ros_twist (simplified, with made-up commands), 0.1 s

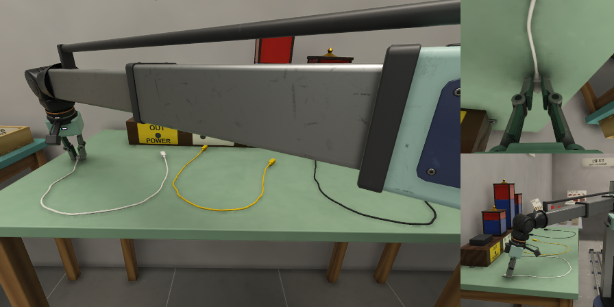R 871 -661 22, 8 -28 -96, 96 27 0, 13. Camera 430 -9 310, -3 -92 -39, -100 2 3

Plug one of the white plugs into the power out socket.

twist: {linear: {x: -0.138, y: -0.046, z: 0.073}, angular: {x: 0.00, y: 0.00, z: -0.17}}
gripper: {position: 0.000}
